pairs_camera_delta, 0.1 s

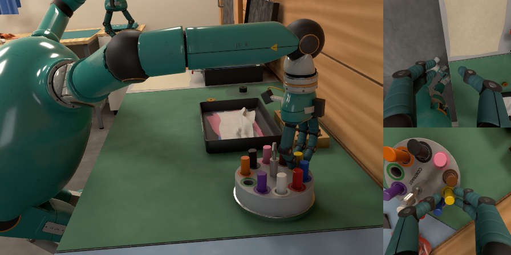R 212 60 702, 9 90 43, 68 -37 63, 23, tips 0 -20 145, 12 20 147, -12 20 146. L -289 -382 1417, 8 91 41, 98 0 -18, 42, tips 0 30 146, 12 -29 147, -12 -29 146. Base. Camera 433, -7 -91 -40

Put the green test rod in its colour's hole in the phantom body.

R: position x=+0 y=-1 z=-1 grip=-1 thumb thumb_x=+0 thumb_y=+0 thumb_z=+0 index index_x=+0 index_y=+0 index_z=+0 middle middle_x=+0 middle_y=+0 middle_z=+0 | L: grip=+1 thumb thumb_x=+0 thumb_y=+0 thumb_z=+0 index index_x=+0 index_y=+0 index_z=+0 | base forward=+0 left=+0 turn_left=+0.0
